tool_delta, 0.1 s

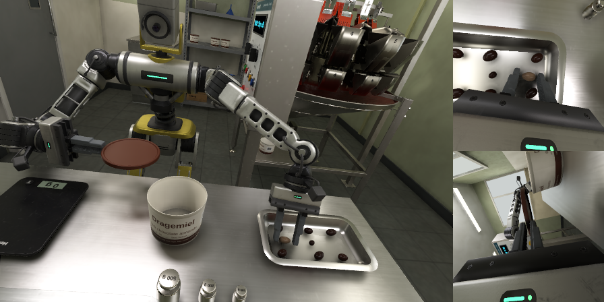R -270 327 507, 100 0 -5, 0 100 0, 9. L 210 436 384, -6 90 -43, -99 0 13, 36. Camera 1355, 7 50 87, 99 -15 0

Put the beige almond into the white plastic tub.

R500500500500500500498 L500500501500500500497
